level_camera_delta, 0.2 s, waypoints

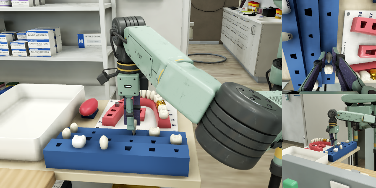R -31 341 628, 0 100 0, 10 0 99, 17. Base. Camera 402, -1 38 92, 100 1 0

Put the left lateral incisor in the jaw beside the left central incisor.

R500460506499496500493 B500500500
